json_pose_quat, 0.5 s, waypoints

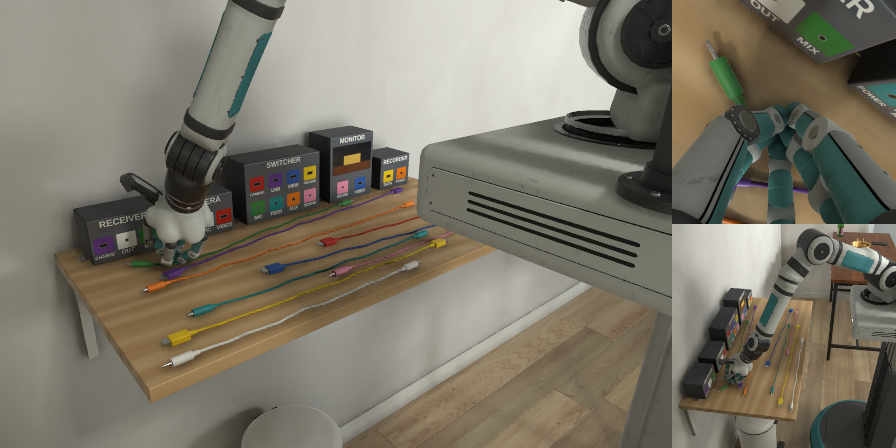R 665 289 941, 58 1 -82, -25 -95 -18, 0, tips 0 -7 147, 10 0 151, 0 4 149, -10 8 148, -10 -4 147. Base. Camera -161 588 1336, 71 -59 -38, -63 -77 1
{"arm": {"position": [0.665, 0.289, 0.941], "rotation": [0.050, -0.942, 0.148, -0.298], "gripper": 0.000, "thumb": [0.000, -0.007, 0.147], "index": [0.010, 0.000, 0.151], "middle": [0.000, 0.004, 0.149], "ring": [-0.010, 0.008, 0.148], "little": [-0.010, -0.004, 0.147]}, "base": [0.000, 0.000, 0.000]}

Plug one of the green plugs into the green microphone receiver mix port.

{"arm": {"position": [0.649, 0.288, 0.962], "rotation": [0.050, -0.943, 0.147, -0.295], "thumb": [0.000, 0.004, 0.140], "index": [-0.011, 0.004, 0.140], "middle": [-0.007, -0.010, 0.141], "ring": [0.004, -0.006, 0.138], "little": [0.005, 0.002, 0.138]}}
